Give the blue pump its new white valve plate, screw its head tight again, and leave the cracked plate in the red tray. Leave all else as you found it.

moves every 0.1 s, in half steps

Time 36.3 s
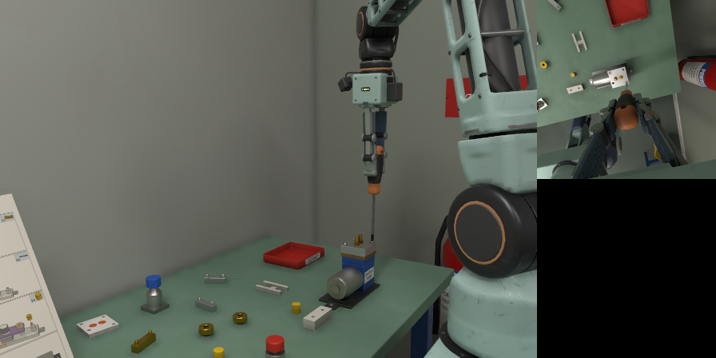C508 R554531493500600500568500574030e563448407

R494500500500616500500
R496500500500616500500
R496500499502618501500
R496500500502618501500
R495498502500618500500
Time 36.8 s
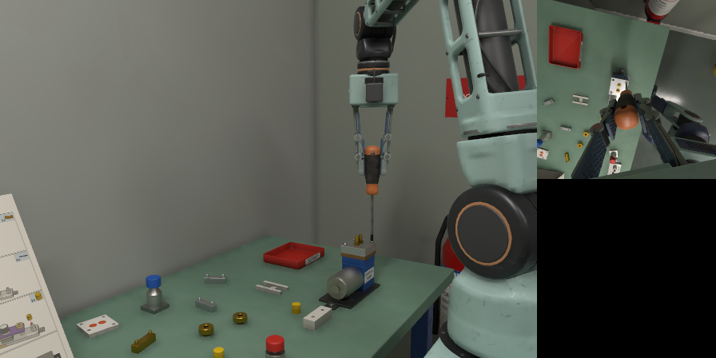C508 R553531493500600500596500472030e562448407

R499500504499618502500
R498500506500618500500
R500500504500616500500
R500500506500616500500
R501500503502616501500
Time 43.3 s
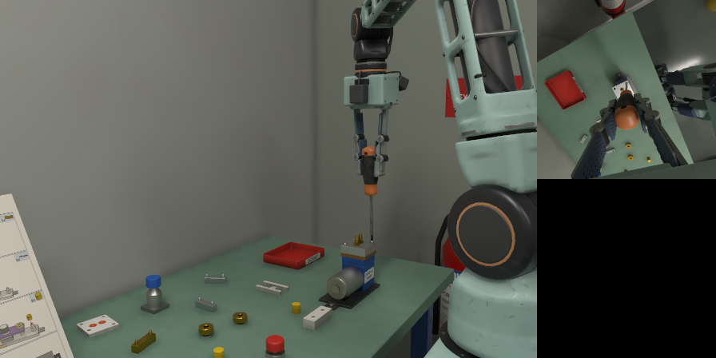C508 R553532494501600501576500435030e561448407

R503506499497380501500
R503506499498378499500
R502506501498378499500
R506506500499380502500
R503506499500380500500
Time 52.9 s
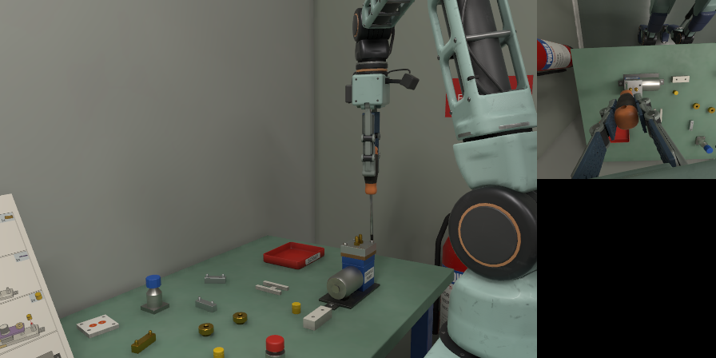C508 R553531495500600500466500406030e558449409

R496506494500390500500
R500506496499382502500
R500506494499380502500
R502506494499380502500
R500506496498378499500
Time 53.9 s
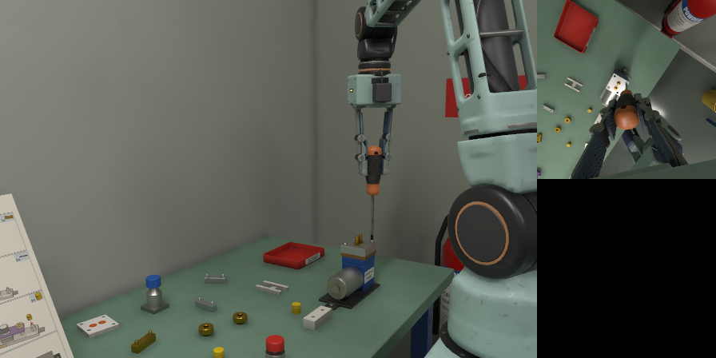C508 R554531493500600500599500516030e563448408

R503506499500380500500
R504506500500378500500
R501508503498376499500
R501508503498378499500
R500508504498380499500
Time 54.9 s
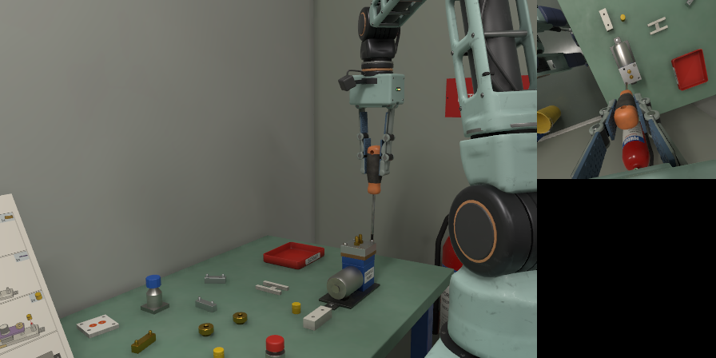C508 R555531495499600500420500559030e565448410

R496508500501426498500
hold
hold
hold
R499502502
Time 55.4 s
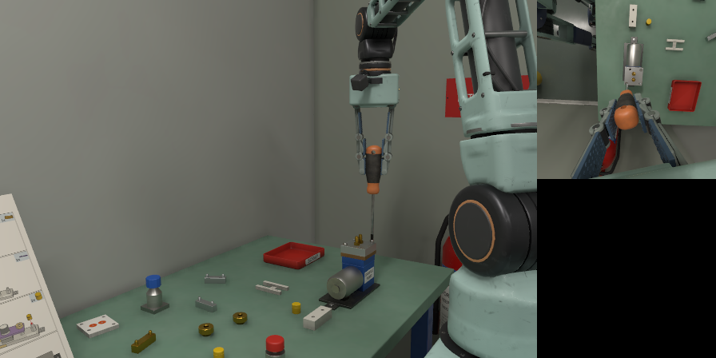C508 R554531495500600500405500531030e565448409

R500496500500506500500
R503496499500546500500
R503496497500592500500
R503498497500612500500
R501498496500616500500
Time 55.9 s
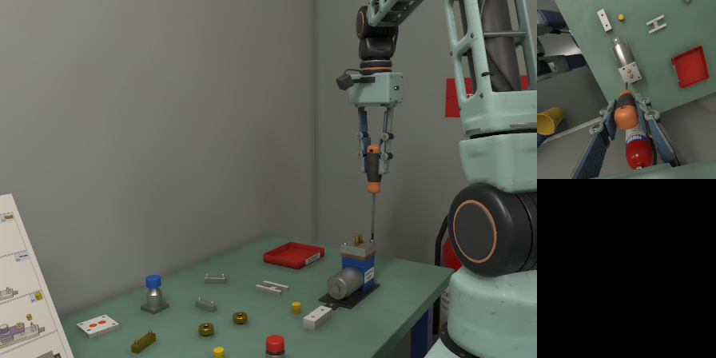C508 R555531495500600500429500571030e565448409

R502498494500616500500
R498500493500616500500
R498500495500618500500
R497500497500618500500
R497500497500618500500
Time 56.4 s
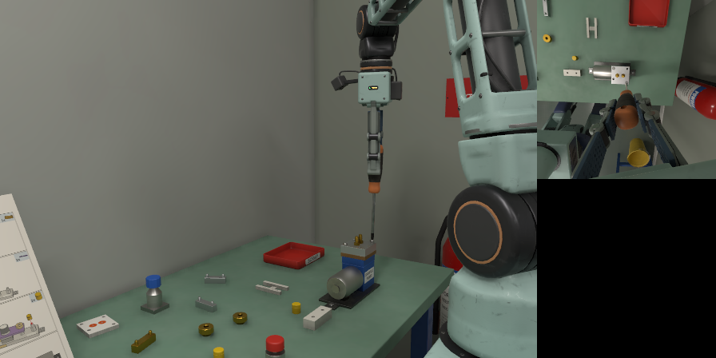C508 R554530493500600500543500591030e564448408

R497500497500616500500
R494500498500618500500
R494500500500618500500
R496500500500618500500
R496500499502618501500
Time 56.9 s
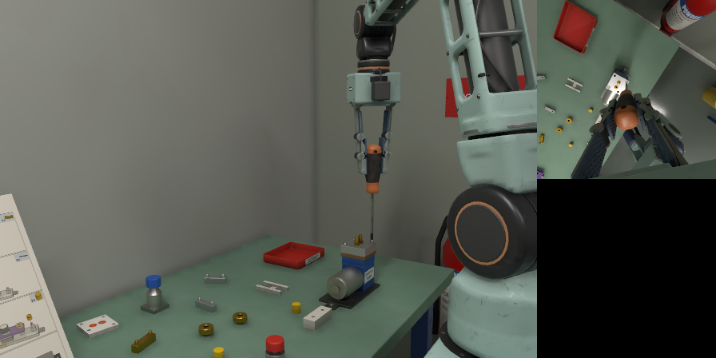C508 R553530493500600500599500513030e562448407

R496500500502616501500
R494498504500616500500
R498500506499616502500
R498500506500616500500
R500500504500618500500
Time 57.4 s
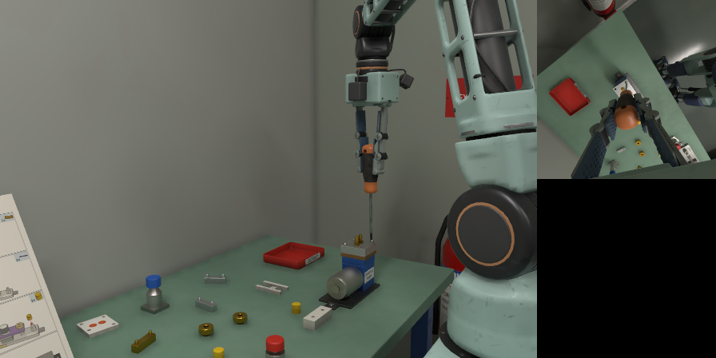C508 R553530494500600500556500417030e560448408

R500500506500618500500
R503502503502618501500
R501506503503600499500
R499508502501516498500
R499512497501430498500
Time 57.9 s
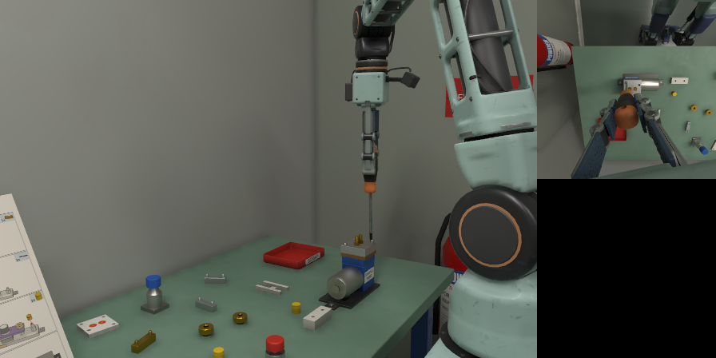C508 R553530495500600500464500407030e559449409

R501512496500388500500
R502512494500380500500
R501512496498378499500
R501512496499380497500
R501512496499380497500
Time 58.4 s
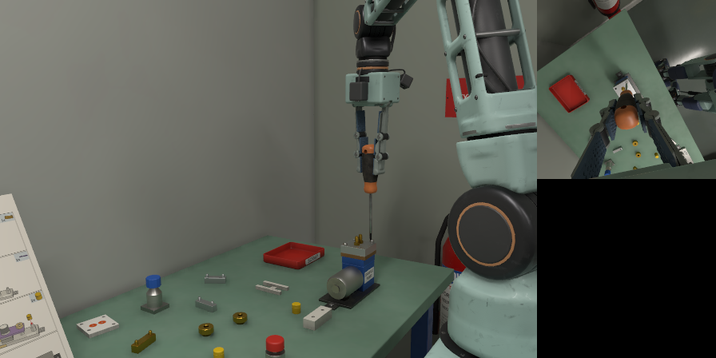C508 R552530494499600501569501428030e561448407

R504512495499380497500
R509512499498378499500
R507512503496376499500
R508512501499378497500
R504512501500380496500
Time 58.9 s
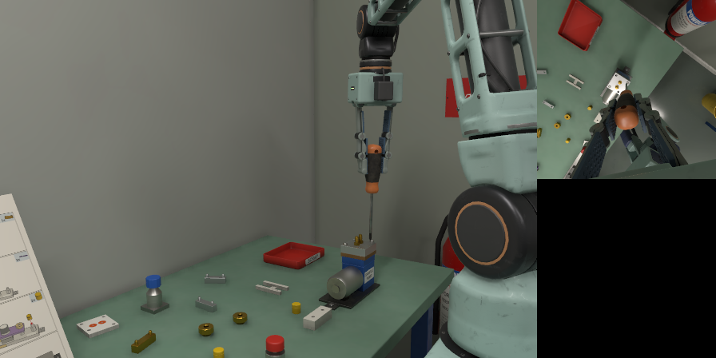C508 R553530493498600500598502520030e563448407

R504512500501378496500
R504512501500378496500
R507512505499380497500
R506512507499378497500
R504512501501380496500
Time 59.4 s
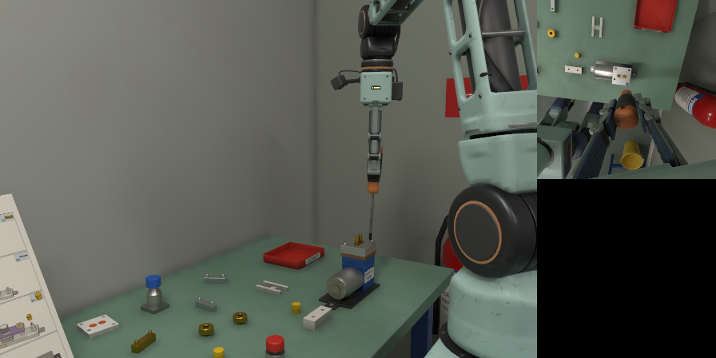C508 R554530494498600500524501597030e564448409

R503512503501380496500
R503512503501380496500
R503512508499378497500
R504512506501378498500
R500512504501386496500
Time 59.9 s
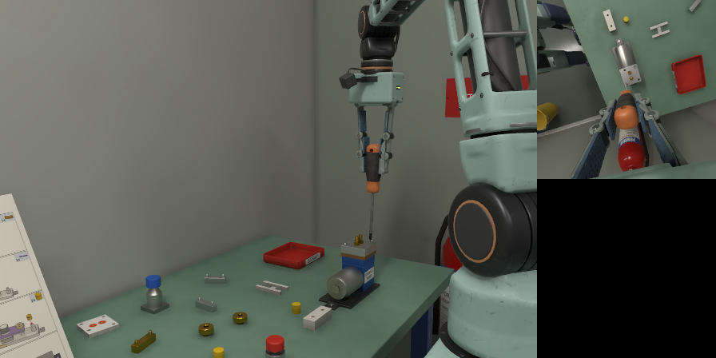C508 R554530495498600500416499555030e565448410

R499512504501430496500
R501512503501474496500
hold
R504512501501498498500
hold
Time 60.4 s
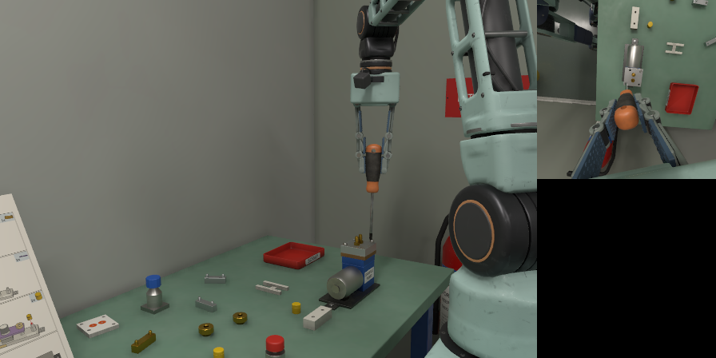C508 R554530495499600500404499527030e566448410

hold
R502502501
R502492501
R500490500
hold
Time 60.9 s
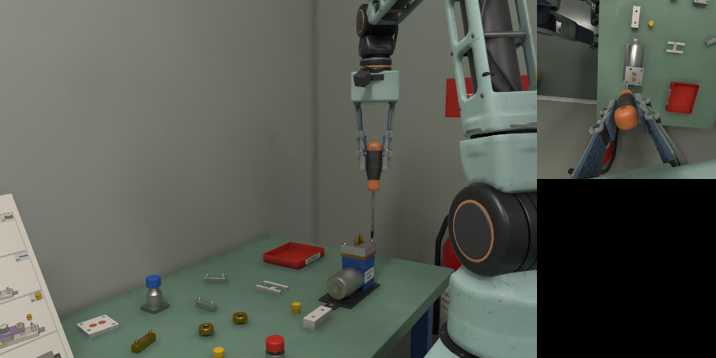C508 R554529495500600500404500527030e566448409

hold
hold
R503502499500550500500
R505506498500598500500
R505504498500614500500
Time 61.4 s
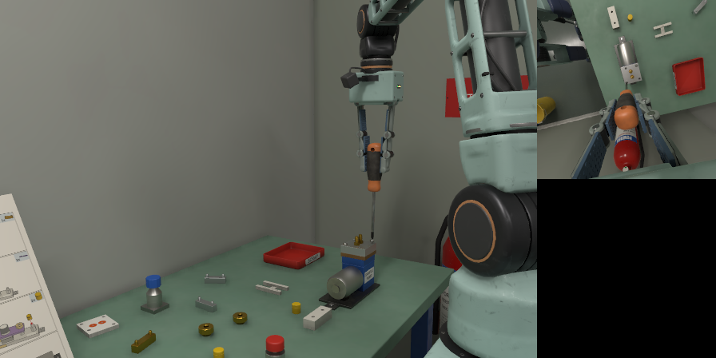C508 R555530495500600500426500568030e565448409

R504500495500616500500
R500500494500618500500
R498500493500618500500
R498500493500616500500
R498500495500618500500
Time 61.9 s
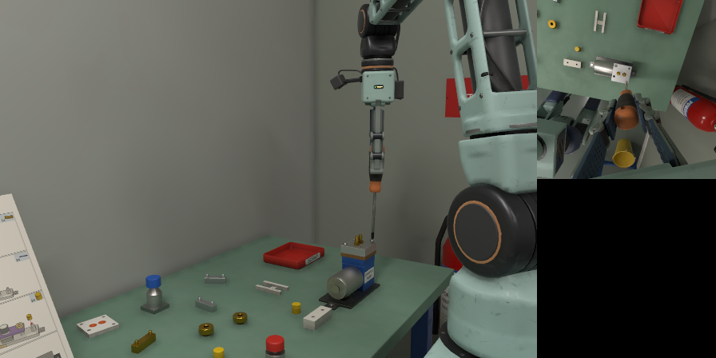C508 R555530493500600500528500596030e564448407

R496500494500618500500
R495500496500616500500
R493498497500616500500
R496498500499618502500
R493500502500618500500
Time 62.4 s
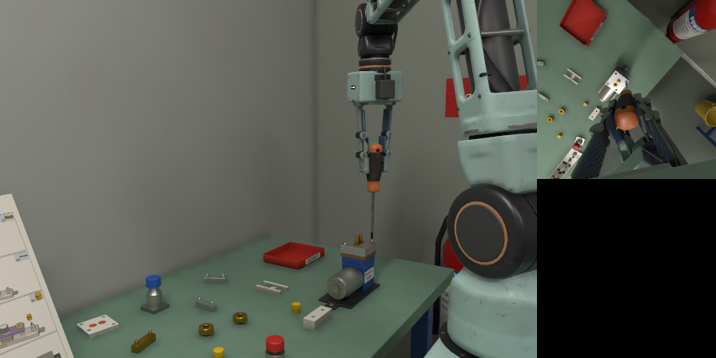C508 R554530493500600500598500517030e563448407

R493500502500618500500
R495500502500616500500
R496500500502618501500
R497500503502616501500
R495500507500618500500
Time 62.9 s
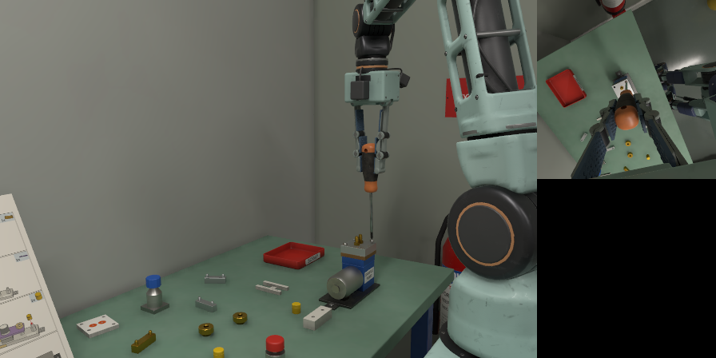C508 R552530493500600500560500420030e561448407

R497500507500616500500
R500500506500616500500
R502498505502618501500e500500504
R502500505502610501500
R502500505500570500500
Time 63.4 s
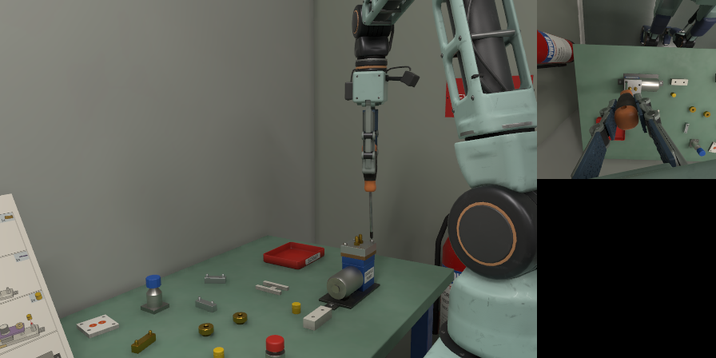C508 R553530495500600500461500408030e560448409

R500500500500524500500
hold
hold
hold
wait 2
R502502501
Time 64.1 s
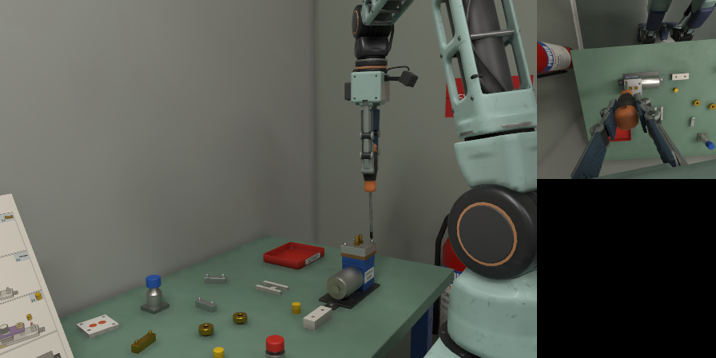C508 R553530495500600500457500410030e560448409

R502504501
R501506498500492500500
R499506497500450500500
R498506495500406500500
R497506497498386499500
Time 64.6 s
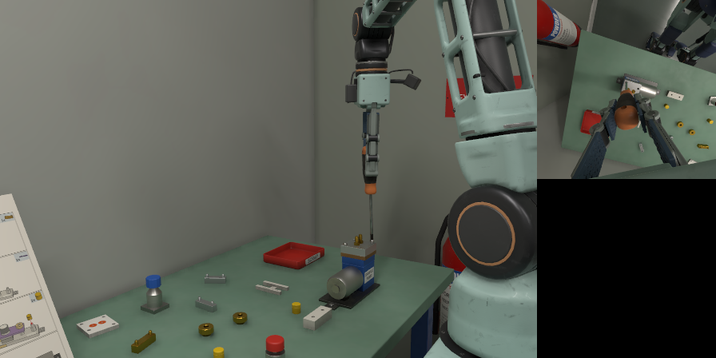C508 R552531495500600500493500400030e560448408

R498504495498384499500
R500504496498382499500
R505504493499382502500
R507504494499380502500
R501504496498380499500
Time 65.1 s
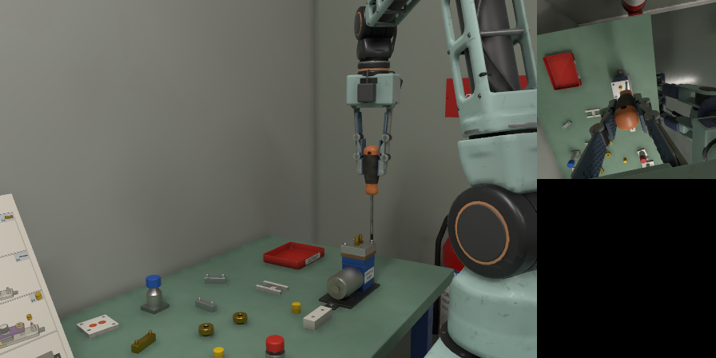C508 R553531493500600501591501459030e563448407

R501504498499382497500
R504504500498382499500
R506504500497380501500
R506506502497382501500
R504506500500382500500
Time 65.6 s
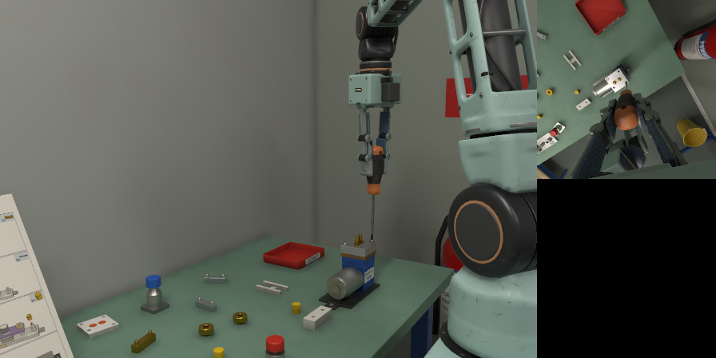C508 R554531493500600500576500565030e564448408

R502506501500384500500
R500506504498382499500
R500506504498382499500
R502506505497382501500
R501506503499382502500
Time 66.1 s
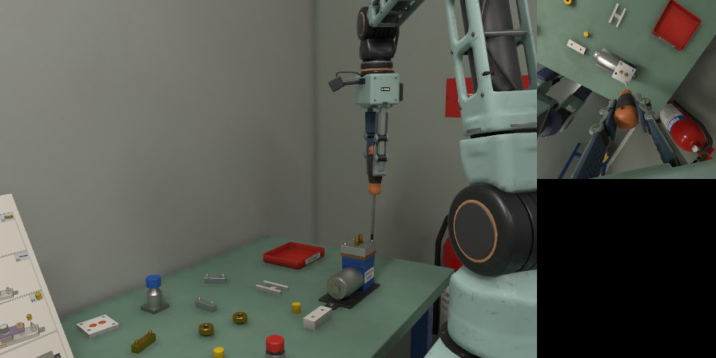C508 R555531494500600500486500599030e565448408

R496506505498384499500
R496506505498380499500
R498506506497382501500
R499506504499390502500
R497506501500430500500
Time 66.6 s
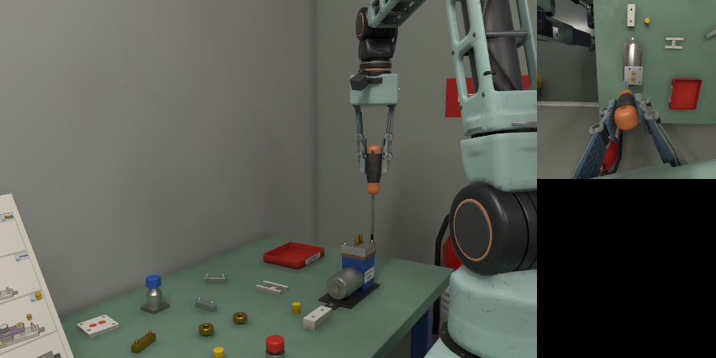C508 R554531495500600500404500528030e566448410

R498506499500474500500
hold
hold
R500498500
R499490502498510499500
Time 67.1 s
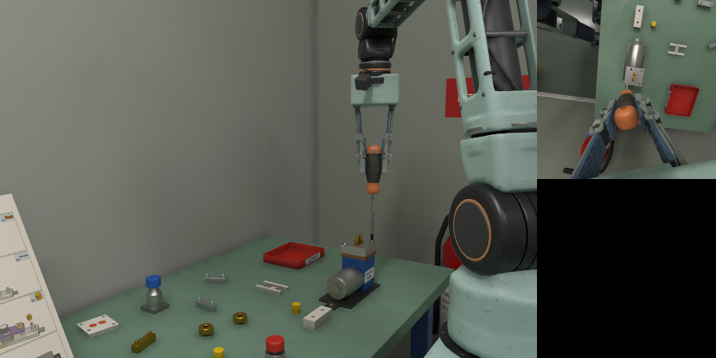C508 R554531495500600500403500523030e566448410

R501482498500550500500
R503482497500592500500
R504484491500610500500
R501490487500614500500
R495494479500614500500
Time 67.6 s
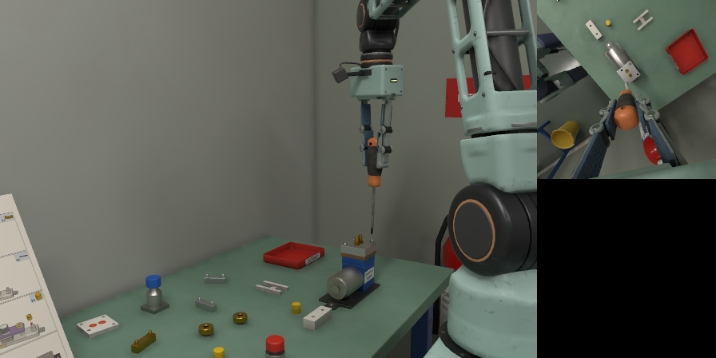C508 R555527493500600500458500591030e566448408

R492498471500614500500
R486500469500614500500
R482500469498616499500
R475498476498614499500
R471500480500614500500
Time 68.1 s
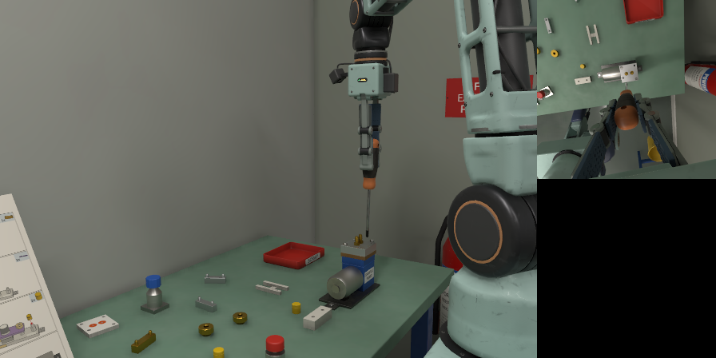C508 R550527486501600500560500580030e566446401

R469500490500616500500
R470500499499616502500
R470500510499616502500
R470500516500614500500
R471500519502616501500
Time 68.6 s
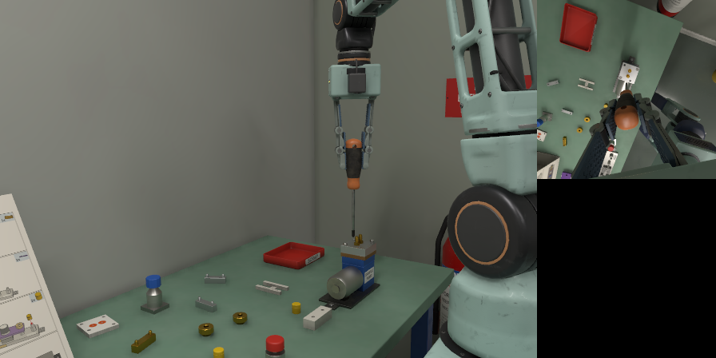C508 R541527487500600499599500484030e563447403

R473500522502616501500
R479502522500614500500
R487508518500614500500
R495510513500614500500
R500510506502614501500
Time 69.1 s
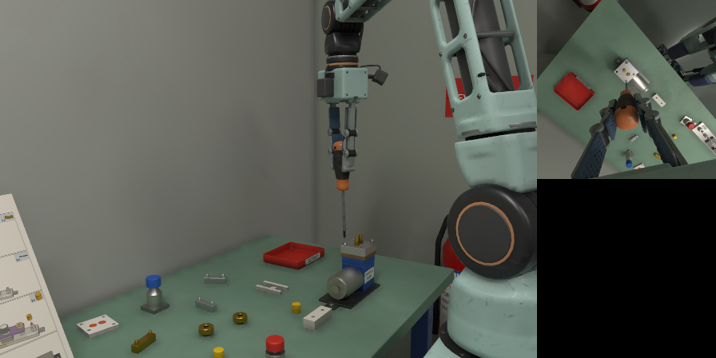C508 R538528492500600499532499405030e559448408

R500512504502614501500
R502512507500616500500
R502508505500614500500
R505506504500606500500
R502502501501566498500
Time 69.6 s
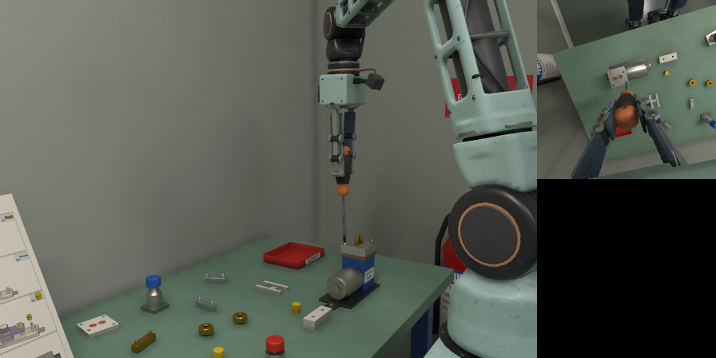C508 R538531493500600500436500423030e557449409

hold
R500500500500504500500
hold
R502500501
R500502500
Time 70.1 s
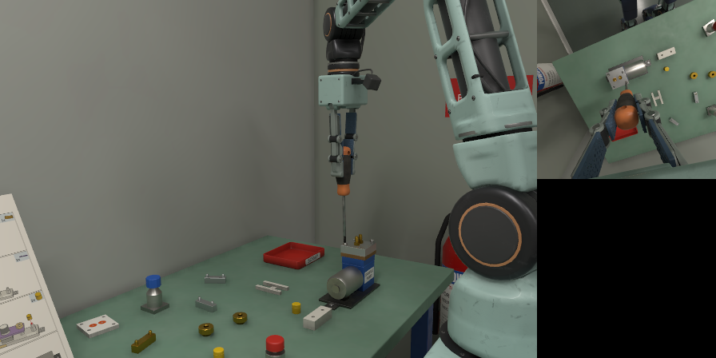C508 R538531493500600500432500426030e557449409

R500506500
R500508500
R497508501500494500500
R498508499500468500500
R496506499500440500500
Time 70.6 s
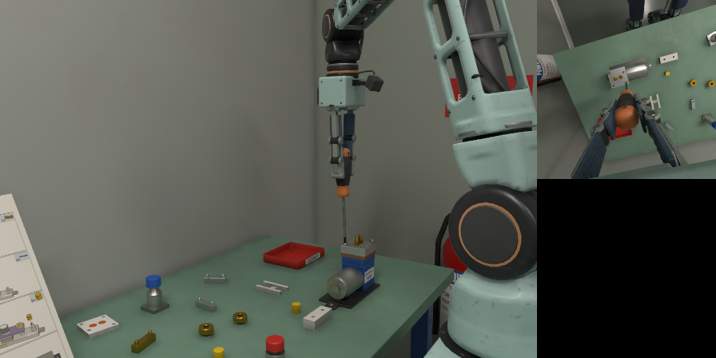C508 R538532493500600500440500420030e557449409

R497506497500426500500
R495508496500422500500
R499508497499422502500
R500508496499424502500
R500508496499424502500
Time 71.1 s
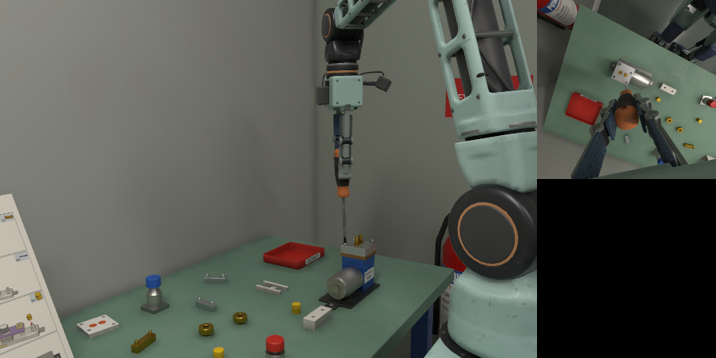C508 R538532492500600500513500401030e558448408

R498508495500424500500
R497508497498422499500
R501508498497424501500
R501508498497422501500
R504508495499422502500
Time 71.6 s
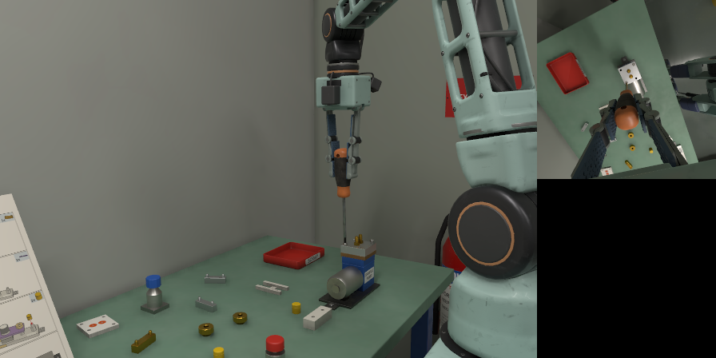C508 R538532491501600500575500434030e560448408

R500508494500422500500
R503508499497422501500
R504508500497424501500
R504508500497422501500
R504508495500422500500
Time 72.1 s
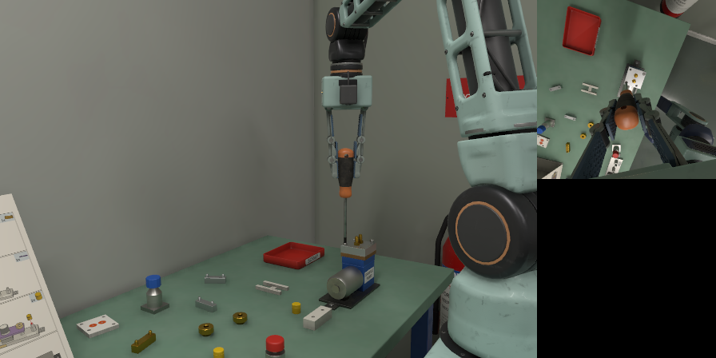C508 R539532491500600500600500501030e561448407

R503506499498424499500
R503508499498424499500
R503508499498424499500
R502508501498424499500
R504508501498422499500
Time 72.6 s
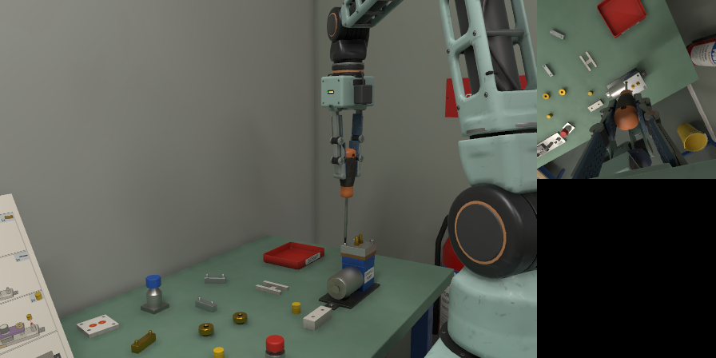C508 R540532491500600501575500566030e562448407

R504508501498422499500
R503508503498422499500
R503508503498424499500
R503508503498424499500
R504508501500424500500
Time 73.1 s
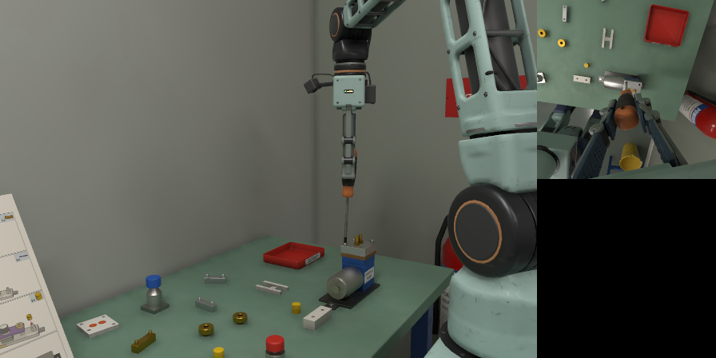C508 R541532491499600500513500599030e563448408

R499508504499422497500
R499508504499422497500
R500508504498422499500
R501508503500424500500
R501508503500424500500
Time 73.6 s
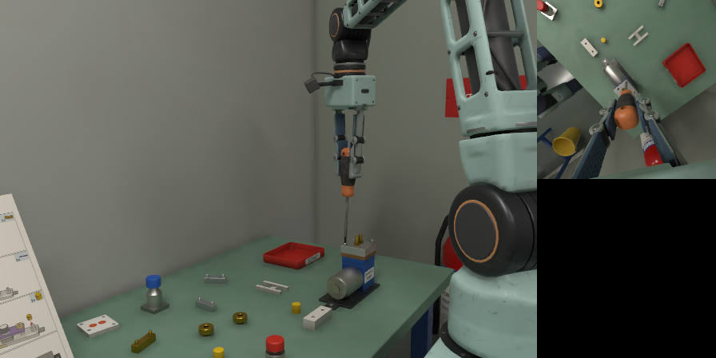C508 R541532492500600500445499583030e563448409

R497506501501422498500
R496508505499424497500
R498508506498422499500
R498508506498426499500
R499508502500456500500
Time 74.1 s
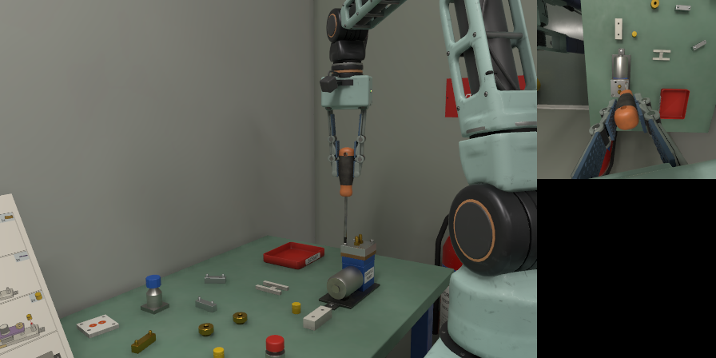C508 R540532494500600500405500530030e564449411

hold
R500508500500496500500
hold
hold
R498502499
R498496499500508500500
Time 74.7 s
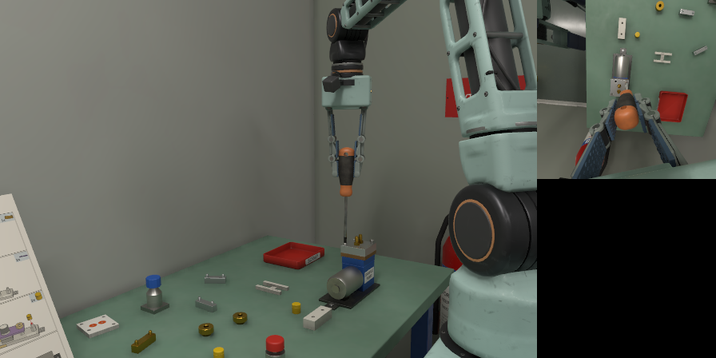C508 R540532493500600500404500527030e564449411

R501494498500550500500
R501494496500594500500
R504498495500612500500
R503500493500616500500
R503500493500616500500
